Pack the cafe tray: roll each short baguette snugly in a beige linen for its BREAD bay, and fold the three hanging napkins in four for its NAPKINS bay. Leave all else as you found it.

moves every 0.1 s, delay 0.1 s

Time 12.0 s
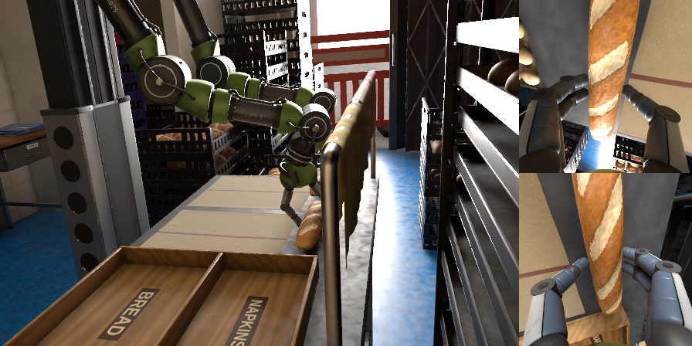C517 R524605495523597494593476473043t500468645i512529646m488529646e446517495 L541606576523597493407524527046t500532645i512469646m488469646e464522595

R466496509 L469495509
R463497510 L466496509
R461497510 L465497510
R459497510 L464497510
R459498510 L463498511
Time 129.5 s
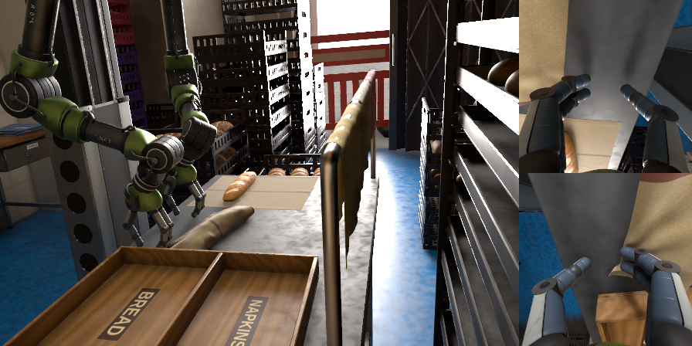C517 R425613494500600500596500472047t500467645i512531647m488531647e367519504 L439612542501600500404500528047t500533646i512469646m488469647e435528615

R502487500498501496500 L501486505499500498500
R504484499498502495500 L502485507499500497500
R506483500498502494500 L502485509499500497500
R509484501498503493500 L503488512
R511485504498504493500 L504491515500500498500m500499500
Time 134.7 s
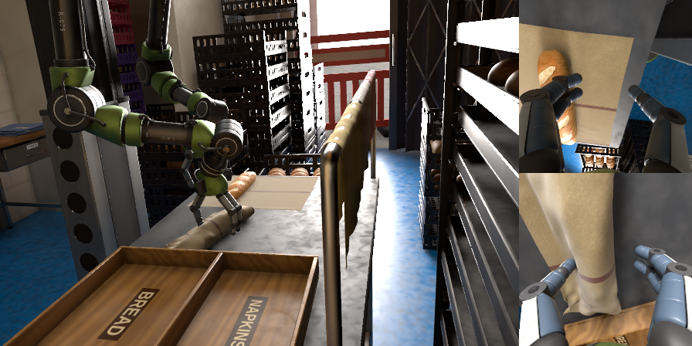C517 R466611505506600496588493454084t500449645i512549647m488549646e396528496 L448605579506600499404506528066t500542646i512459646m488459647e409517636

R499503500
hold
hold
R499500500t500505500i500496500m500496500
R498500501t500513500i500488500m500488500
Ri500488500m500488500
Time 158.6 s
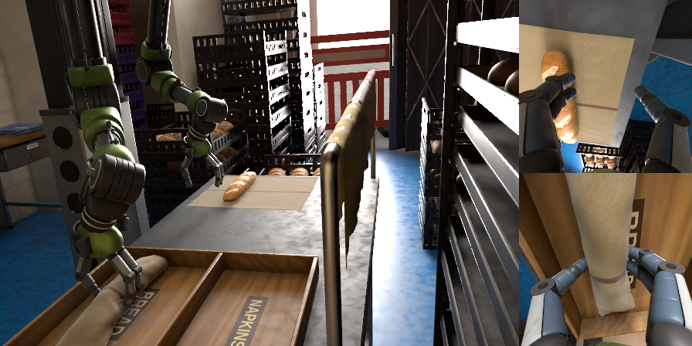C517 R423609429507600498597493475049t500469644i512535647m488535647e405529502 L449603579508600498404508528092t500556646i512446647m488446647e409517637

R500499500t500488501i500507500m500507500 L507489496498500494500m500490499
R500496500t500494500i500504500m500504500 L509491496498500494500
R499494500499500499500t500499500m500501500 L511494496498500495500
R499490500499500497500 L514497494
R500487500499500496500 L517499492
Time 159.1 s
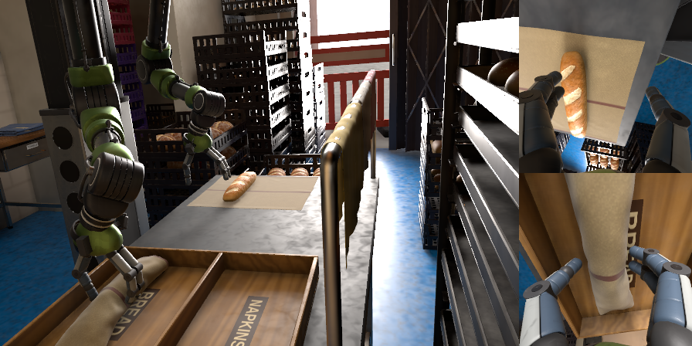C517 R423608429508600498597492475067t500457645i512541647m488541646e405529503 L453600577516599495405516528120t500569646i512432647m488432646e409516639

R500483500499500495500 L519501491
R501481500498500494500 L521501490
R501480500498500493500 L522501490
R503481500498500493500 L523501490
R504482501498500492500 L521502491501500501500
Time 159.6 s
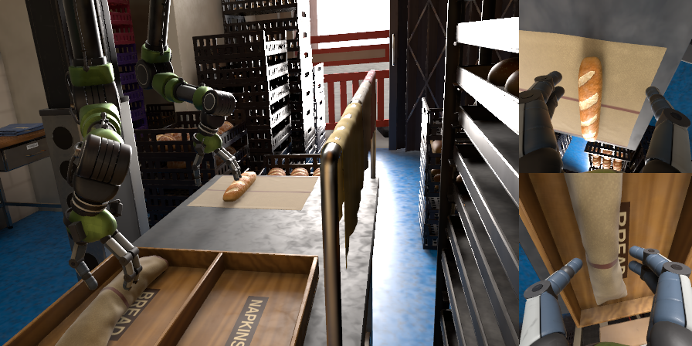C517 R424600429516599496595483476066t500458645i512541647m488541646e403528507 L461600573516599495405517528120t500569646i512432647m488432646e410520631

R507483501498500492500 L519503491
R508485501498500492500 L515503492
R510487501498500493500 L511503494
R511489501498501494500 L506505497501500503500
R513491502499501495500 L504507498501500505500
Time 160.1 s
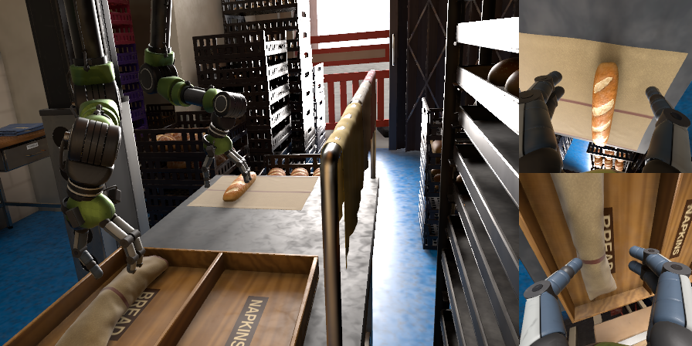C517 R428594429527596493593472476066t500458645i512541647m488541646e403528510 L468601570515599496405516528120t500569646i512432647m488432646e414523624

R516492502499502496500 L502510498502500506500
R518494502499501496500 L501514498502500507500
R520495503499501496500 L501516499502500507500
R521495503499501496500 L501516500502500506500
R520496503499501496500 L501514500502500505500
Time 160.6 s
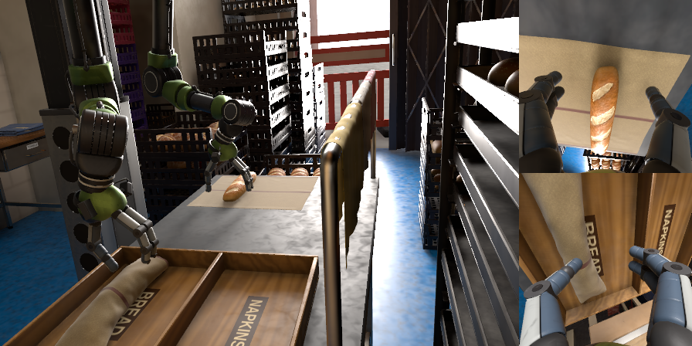C517 R434591430532594491591467475066t500458645i512541647m488541646e402527511 L469606569506600498404507528120t500569646i512432647m488432646e419525618

R518497503499501497500 L500512500501500504500
R513499503499501497500 L500509500501500503500
R509499502 L499507500
R505500502
hold
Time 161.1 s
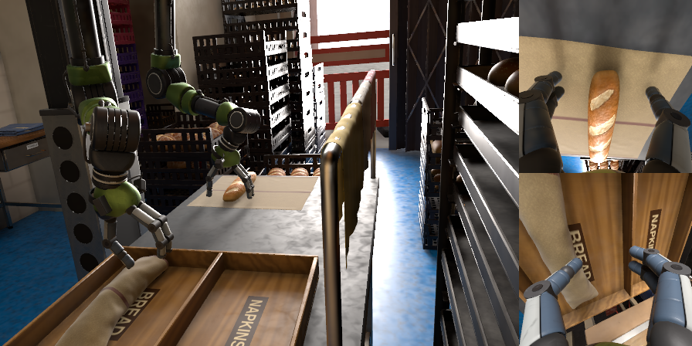C517 R442590431536593489589463474066t500458645i512541647m488541646e401527511 L469611569500600500404500528120t500569646i512432647m488432646e422527615

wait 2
L500501501500500501500
L500503501
L500504501
L499505501
L499505500
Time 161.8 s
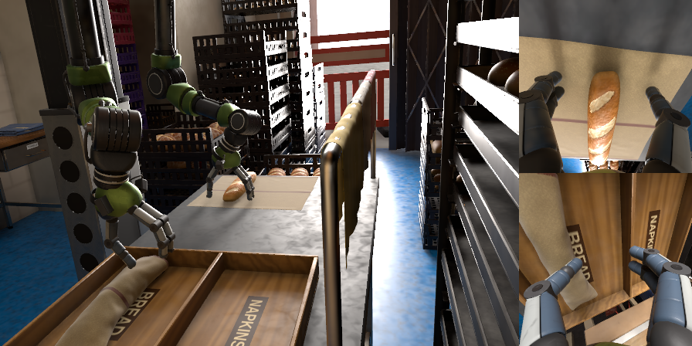C517 R442590431536593489589462474066t500458645i512541647m488541646e400527511 L469612569499600500404500528120t500569646i512432647m488432646e423527614

L499505500
L500505501
L500504501
hold
hold
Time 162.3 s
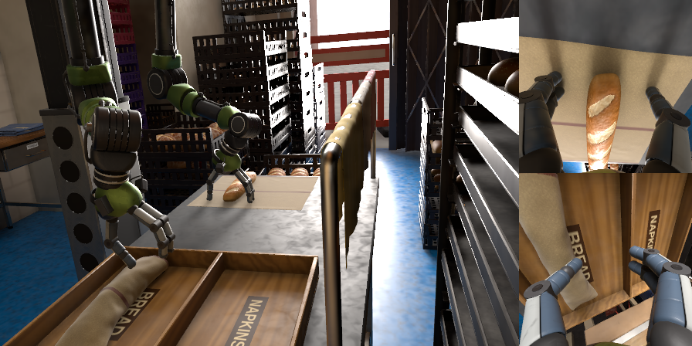C517 R442590431536593489589462474066t500458645i512541647m488541646e400527511 L469614569500600500404500528120t500569646i512432647m488432646e423527614

hold
R500499500 L499501499t500500499
L498501497
L497501494
L497501490
L496501487i500501500m500500501
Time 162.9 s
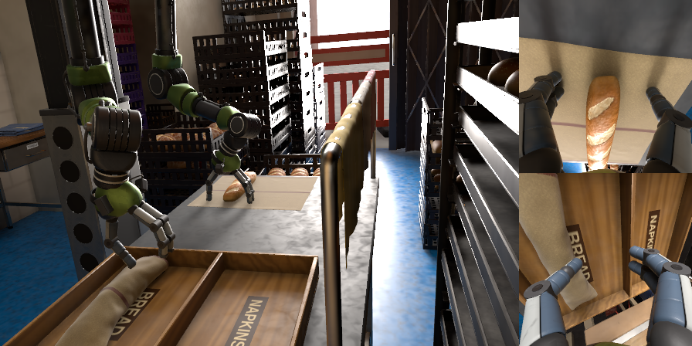C517 R442590431536593489589462474066t500458645i512541647m488541646e401527510 L469614568500600500404500528120t500569645i512431647m488432646e424527614

L495501484
L494500481t500500501
L493501479
L492501476m500502501
L492501475
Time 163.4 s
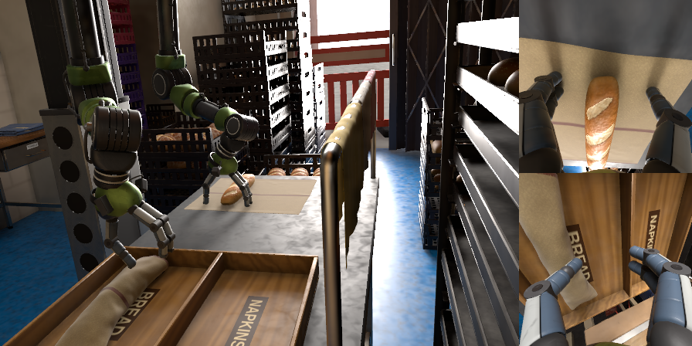C517 R442590431536593489589462474066t500458645i512541647m488541646e401527510 L467614561500600500404500528121t500569646i512432646m488431647e427527613

L492501474m500502500
L492501474m500502500
L492501474m500502500
L492501474
L491501474
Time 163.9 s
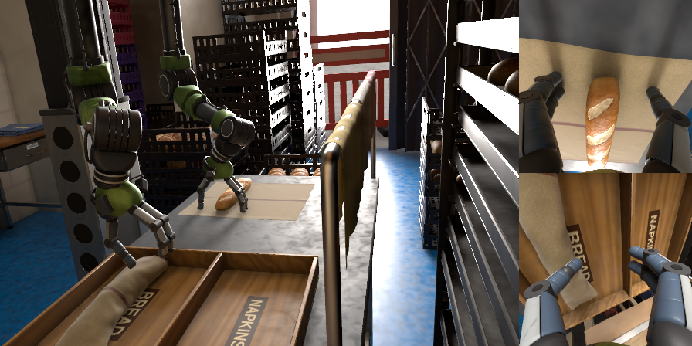C517 R442590431536593489589462474066t500458645i512541647m488541646e401527510 L464614550500600500404500528120t500569646i512432646m488432647e432528610

L491501474
L492501474
L492500474
L492501474
L492501474
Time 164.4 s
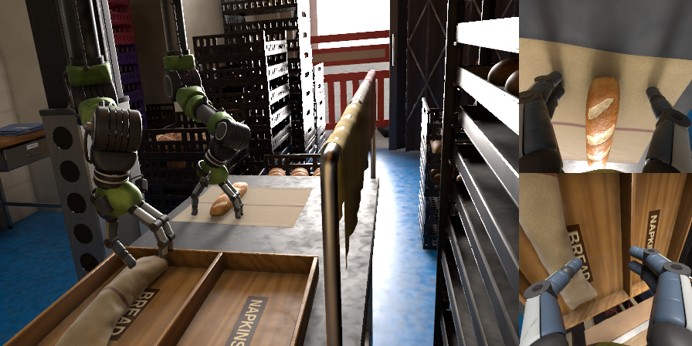C517 R442590431536593489589462474066t500458645i512541647m488541646e401527510 L461614539500600500404500528120t500569646i512432646m488432647e437529604

L492500475
L491500475
L491501475t500500499
L491501474i500499500
L492500474
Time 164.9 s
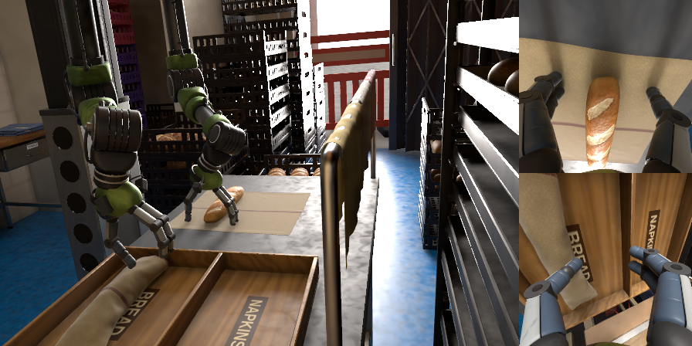C517 R442590431536593489589462474066t500458645i512541647m488541646e401527510 L458614528500600500404500528120t500569645i512432646m488432646e441529597

L492500475
L492500475
L492500475t500500501
L492500475i500501501
L492500475m500500501
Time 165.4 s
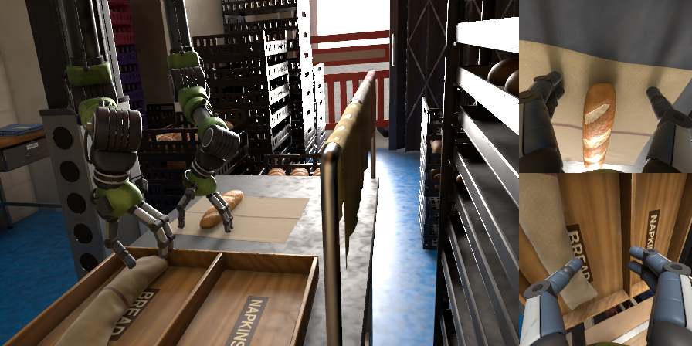C517 R442590431536593489589462474066t500458645i512541647m488541646e401527510 L455614517500600500404500528121t500570645i512431646m488432647e444528588

L492500476
L493500477t500499500
L493500478
L493501480t500495502i500503501m500503501
L494501482t500492502i500506501m500506501
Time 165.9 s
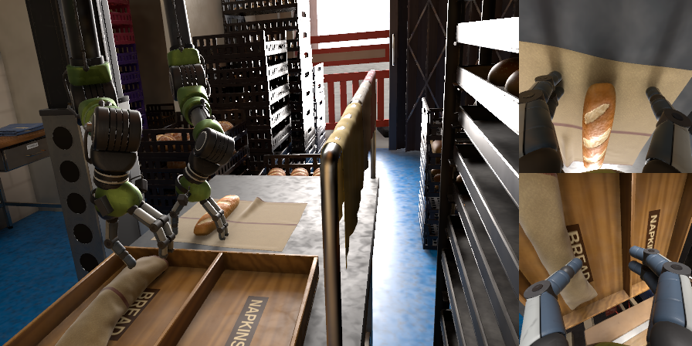C517 R442590431536593489589462474066t500458645i512541647m488541646e401527510 L452614506500600500404500528120t500569646i512431647m488431647e446526579

L495500485m500507501
L496501488
L496501490
L497502493t500499500i500501500m500501500
L498502495t500501500
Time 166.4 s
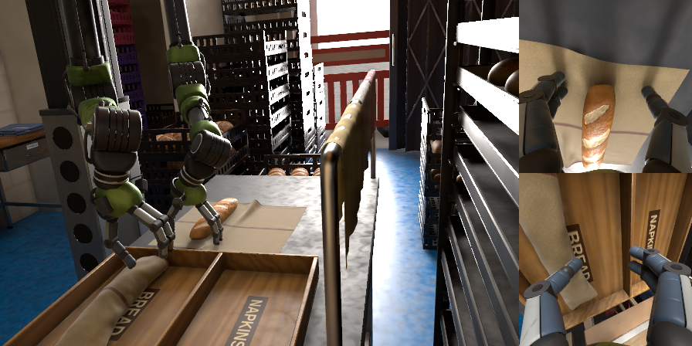C517 R442590431536593489589462474066t500458645i512541647m488541646e401527510 L451614500500600500404500528109t500563647i512436648m488437648e447523572

Lt500502499i500499499m500499499
hold
hold
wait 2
R502500503 L499497502
R506500505 L499492502
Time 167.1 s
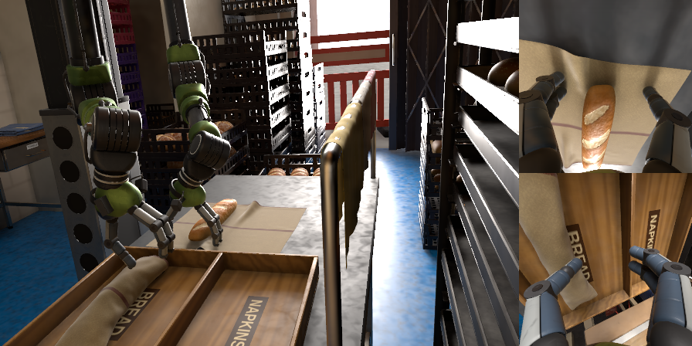C517 R442590431536593489589462474066t500458645i512541647m488541646e401527510 L450614499500600500404500528112t500565646i512435647m488436647e447523570

R511500508 L499485502
R515500511 L499481503499500499500t500505499i500497500m500496500
R517500512 L499480504
R518500513 L499480505499500498500
R518500512 L499482507500500497500
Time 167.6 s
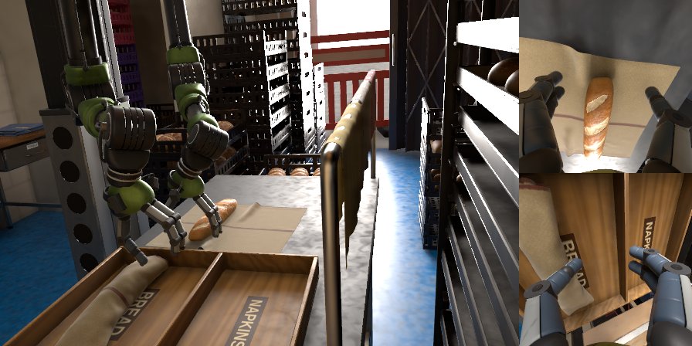C517 R448591434536593489589463474066t500458645i512541647m488541646e399527510 L450608500500600499404501528119t500568645i512432647m488432647e446524574

R518501512 L500484509499500496500
R518501512 L500486514499500496500
R518500512 L500487518499500496500
R518500512 L501488522499500495500
R517500512 L501490523499500495500
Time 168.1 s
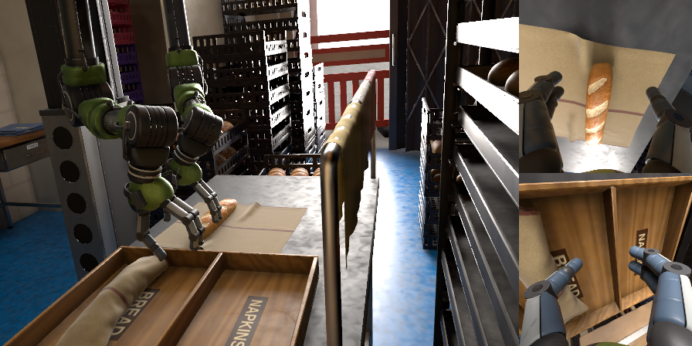C517 R456591439536593489589463474066t500458645i512541647m488541646e398527509 L450601504506600498404506528120t500569645i512432647m488431647e444526581

R512500509 L501493517
hold
hold
hold
hold
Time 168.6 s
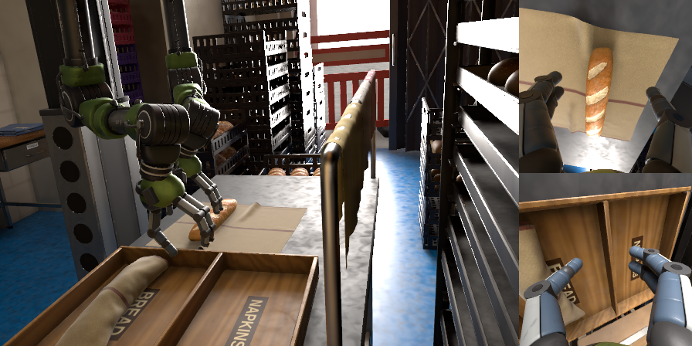C517 R460591442536593489589462474066t500458645i512541647m488541646e397528507 L451599509509600497405510528120t500569645i512432647m488431647e442528589

R505500511t500502500i500498500m500498500 L500500508t500491500i500508500m500509500
R511501522500500501500t500507500i500495500m500495500 L500499515499500499500t500487500i500512500m500512500
R515502531t500503500i500498500m500498500 L501499522t500488500i500512500m500512500
R515503533501500501500t500508499i500494499m500494499 L500499523t500488500i500511500m500511500
R514503533501500501500t500498500i500501500m500501500 L500499523499500499500t500488500i500512500m500512500
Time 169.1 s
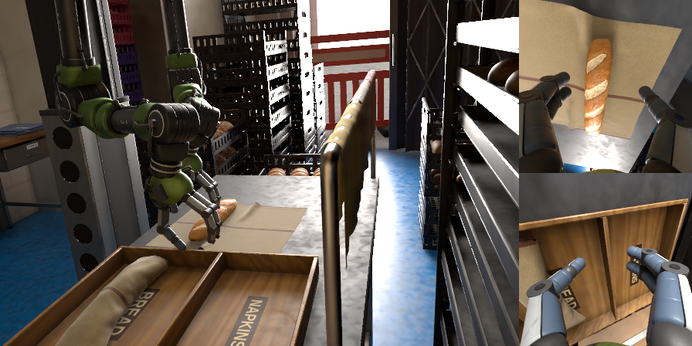C517 R462592447535593489589463474059t500462645i512538647m488538646e395527507 L451599513510599497405510528098t500558645i512442647m488442647e441528592

R512503532501500501500i500501500 L500499522t500488500i500512500m500512500
R510503532501500501500 L500499522500500499500t500488500i500512500m500512500
R509503531501500501500 L500499521500500499500t500499500i500501500m500501500
R506503531501500502500 L499500521500500498500t500495500i500504500m500504500
R504504532 L499500522i500503500m500503500
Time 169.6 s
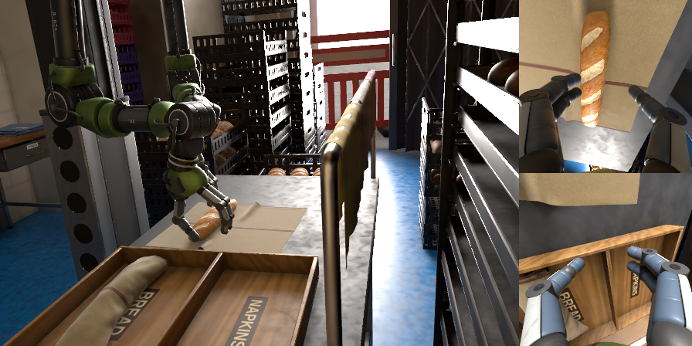C517 R468594462533594490590465473061t500460645i512539646m488539646e391527506 L451599523511599496405512528069t500543645i512457647m488457647e439529601

R498504534501499502500 L498500521t500495500i500505500m500505500
R494504535501499502500 L498500522500500499500t500497500i500505500m500505500
R490504535501500502500 L498500521t500494500
R487504534501500502500 L498499521500500499500t500499500
R484505534502500502500 L498500521500500499500t500495499i500504499m500504499
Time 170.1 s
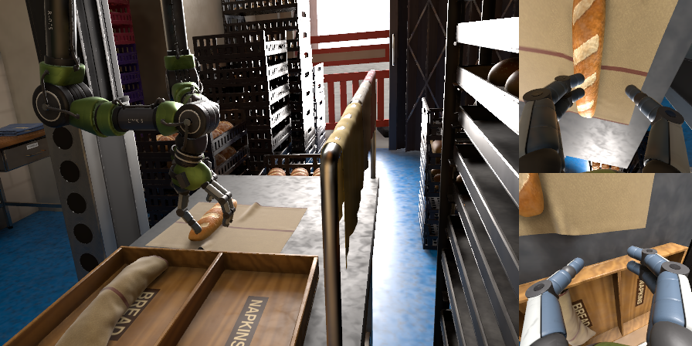C517 R466596476530595490591469473061t500460645i512539646m488539646e385526504 L451599532513599496405514528057t500536645i512463647m488463647e436528610

R482504532502500502500 L498499521t500502500i500501500m500501500
R481504530502500502500 L498500522
R481504528501500503500 L498500522
R479504526501500504500 L497502523500500501500t500501500
R478503526502500504500 L497502524500501502500
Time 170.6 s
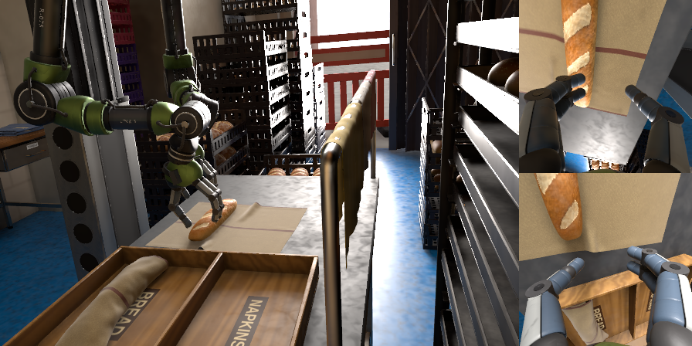C517 R459597488527596492592472473061t500460645i512539646m488539646e377524501 L450599540514599496405514528057t500538645i512464647m488464647e433527618

R475503525502500504500 L496503525501501502500
R473503525502500504500 L496503525501501502500
R471503524502500504500 L495504524501500502500
R471503523502501504500 L496505521501500502500
R471504521502501505500 L496506518501500502500
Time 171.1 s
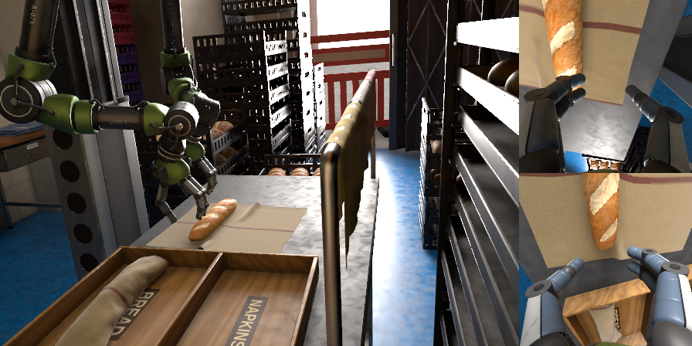C517 R447599500520598494594479472061t500460645i512539646m488539646e369521495 L448600551510599496405511529057t500538645i512464647m488464647e429525626

R472505520502501505500 L497506515501501502500
R475506518502500505500 L497508511501501503500
R478508516502501505500 L498511508501501503500
R481514513503501506500 L499514504501501503500
R484520510503501507500 L499517503501501503500
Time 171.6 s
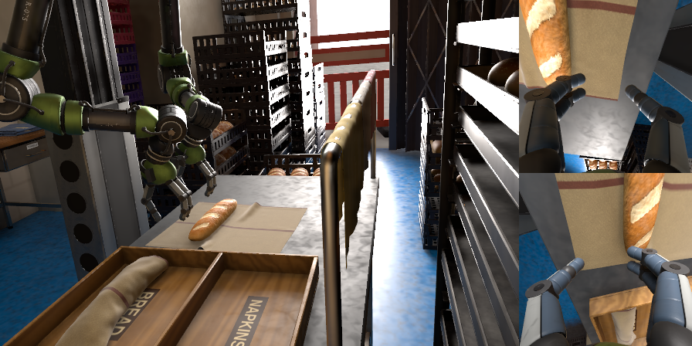C517 R436602508513599495594486470061t500460645i512539646m488539646e365518487 L447604557506600498405507530057t500538645i512464647m488464647e427524629

R489522507503501507500 L500517501501501503500
R493521505502501506500 L500515501501501504500
R497517503502501505500 L500512501
R499513501502500505500 L500510500501500503500
R500508500502500504500 L500508500501500502500
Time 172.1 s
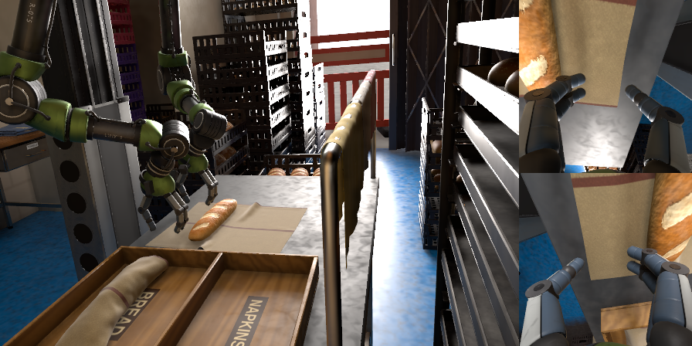C517 R432610510504600498595496468061t500460645i512539646m488539646e369520487 L446610557502600499405502531057t500538645i512464647m488464647e427525626

R500505500501500503500 L500505500501500502500
R500503500501500502500
L500501500
hold
hold
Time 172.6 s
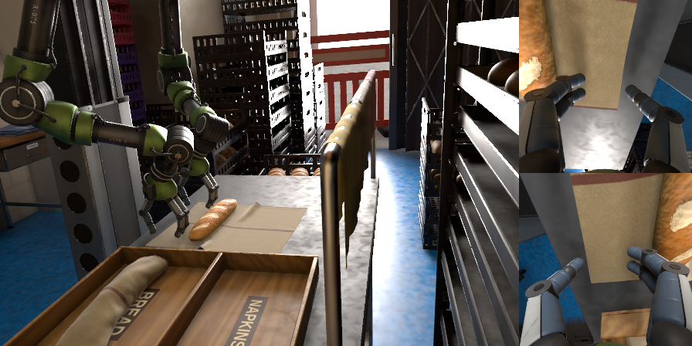C517 R432612510500600500595500469061t500460645i512539646m488539646e371521489 L446612557499600500405499531057t500538645i512464647m488464647e428526624

hold
R500501500 L500501500
R501502500 L500503500500500499500
R501504500 L501504500
R501505500500500499500 L501504500
R501505500 L501504500499500499500
L500504500
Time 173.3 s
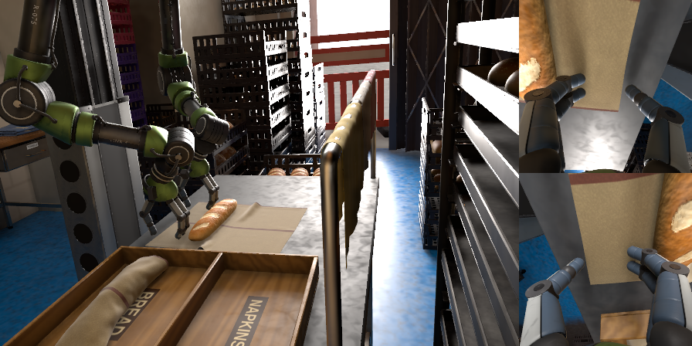C517 R432613510500600500595500469061t500460645i512539646m488539646e372522489 L447613557500600500405500531057t500538645i512464647m488464647e428526623

R500502500
hold
hold
R501501500t500504500i500496500m500496500 L501501500t500496500i500504500m500504500
Rt500512500i500488500m500488500 Lt500488500i500512500m500512500
R502501500 L502501500i500512500m500512500
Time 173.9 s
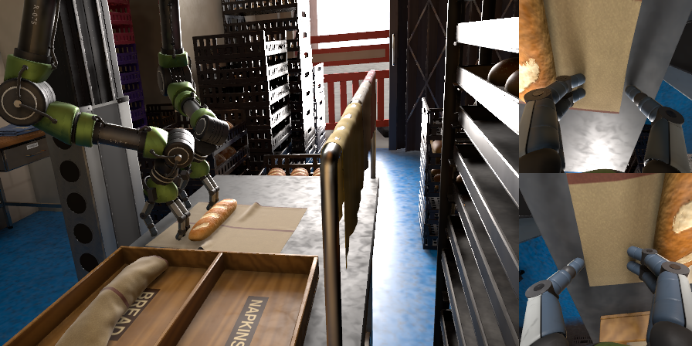C517 R432614510501600500595499468061t500461645i512538646m488538646e372522489 L447614557501600499405501531056t500537645i512464647m488464647e428526623

R502501499t500512500i500488500m500488500 L502501500t500488500i500512500m500512500
R502502499t500508500 L502502500t500498500i500502500m500502500
R503502499t500504500i500498500m500498500 L502502500t500495499i500504499m500504499
Rt500507498i500495499m500495499 L502501500t500492498i500506498m500506498
R503502499t500508498i500494499m500495499 L502501499
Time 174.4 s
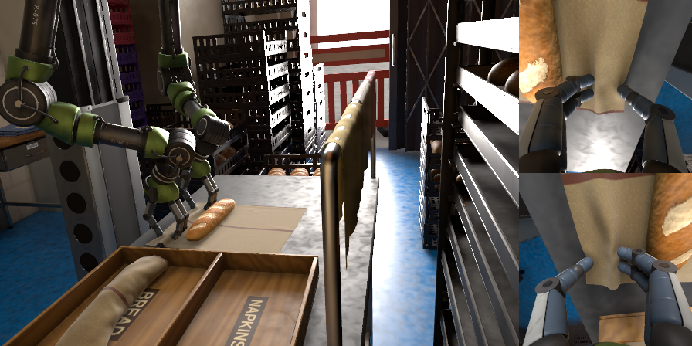C517 R433614510501600500595500469034t500474645i512525646m488525646e372522490 L448614557501600499405501531032t500526645i512476646m488476646e428526623

R503501499m500495499 L502501499i500505499
R502501499t500504499i500496499m500496499 L502500499t500496500i500504500m500504500
R502501500t500503500i500496500m500496500 L502500500t500497500
Rt500503500 Li500503500m500503500
R501500500i500497500m500497500 L501500500t500498500
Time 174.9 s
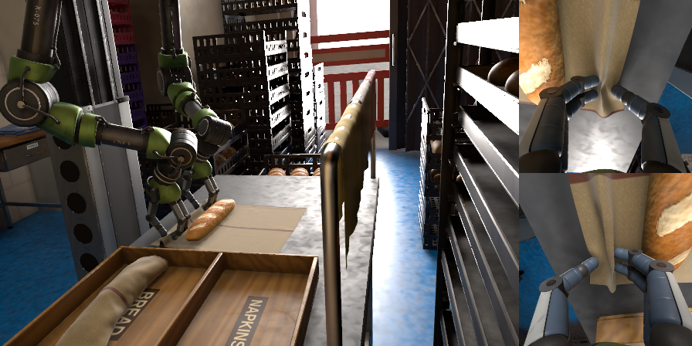C517 R434614509501600500595499469020t500482643i512519645m488519645e373522490 L449614556501600499405501531016t500516644i512483645m488483645e428526622

R501500499500500501500t500503500i500497500m500497500 L501500500501500501500t500500501m500501500
R502500499t500501500m500498500 L502500499t500501501i500500501m500500501
R502500499t500500501i500499501m500500501 L502500499t500502501
Rt500499501
Rt500498501i500501501
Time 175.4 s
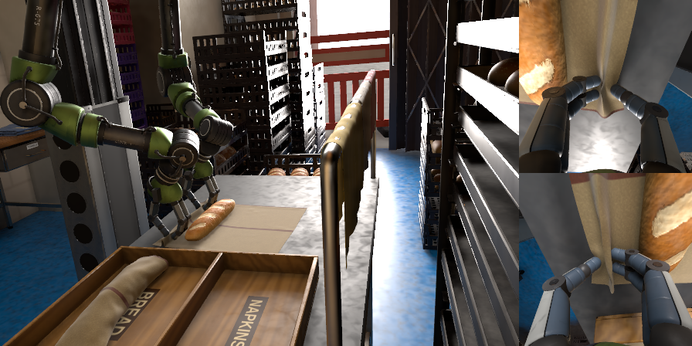C517 R435614509500600500595500469013t500485643i512515645m488515645e374523491 L449614556500600500405500531014t500516644i512485645m488484645e428526621

Lm500499501
Lt500501501i500499501
hold
Rt500499501m500501501
Rt500502500i500499500m500499500 Lt500497499i500502499m500502499
Rt500507498i500495499m500495499 Lt500492497i500506498m500506498
Rt500513495i500491497m500491497 Lt500487495i500510497m500510497
Rt500512495i500490497m500490497 Lt500488495i500509497m500509497
Rt500509497 Li500507498m500507498
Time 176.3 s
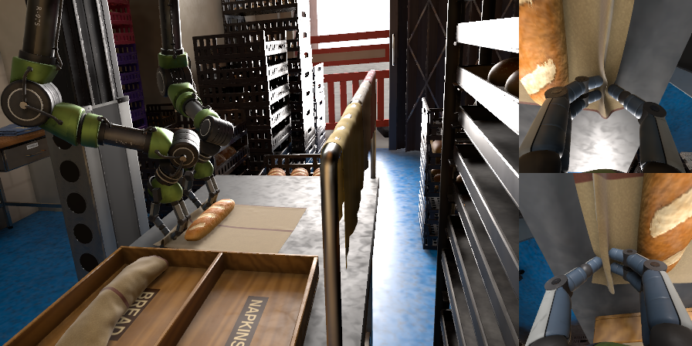C517 R435614509500600500595500469005t500490643i512511645m488512645e374523491 L450614556500600500405500531003t500510643i512490645m488489644e428526621

Ri500494498m500494498 Lt500495498i500506498m500506498
R500500500m500495499
Rt500505498i500494498 L500500501t500495498
Rt500506498i500494498m500495498 Lt500494498
Ri500493498m500494498
R500500500 L500500500
Rt500507497 Li500506498m500506498
hold
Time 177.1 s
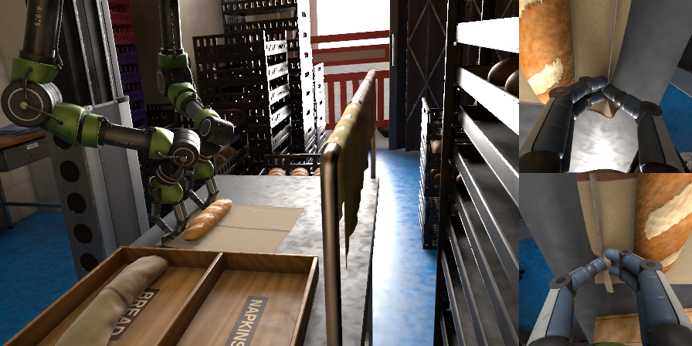C517 R435614509500600500595500469000t500495642i512508645m488507644e374523491 L450614556500600500405500531000t500506641i512493644m488493644e428526621

Ri500493497m500493498 Lt500494498
hold
Li500506498
Ri500492497 Lt500493497i500507498m500507498
Rt500508497
Li500507497
R500499500m500493497 L500500501t500492497i500507497m500507497
R500498500499500499500 L500498501500500499500
R500495500 L500496500
R500493500499500498500t500509496i500491497 L500494500499500498500i500508497m500508497
R500491500499500497500 L500491500499500498500
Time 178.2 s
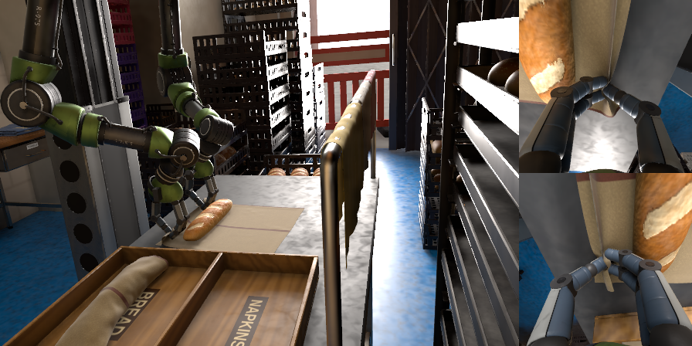C517 R435614509501600500595499469000t500495643i512507645m488507645e374523490 L450614556501600500405501531000t500506643i512494645m488493645e428526621

R500490500499500497500m500492497 L500489501499500497500t500492496
R500489500499500496500 L501488501499500496500t500491496
R502487500499500496500 L502488500499500496500
R503487499499500496500 L503487499498500496500
R505488498498500496500 L505488499498500496500
